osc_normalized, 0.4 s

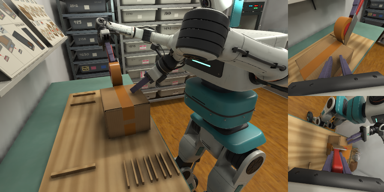R 393 -421 250, -2 72 -69, 6 69 72, 22. L 347 -191 172, 51 -55 -66, -73 -68 0, 30. Base. Camera 572 482 488, -33 -83 -45, -92 38 -3

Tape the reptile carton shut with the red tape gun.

[0.011, 0.095, 0.075, -0.177, 0.018, -0.011, 1.00, 0.000, 0.000, 0.000, 0.000, 0.000, 0.000, 0.53, 0.000, 0.000, 0.000]
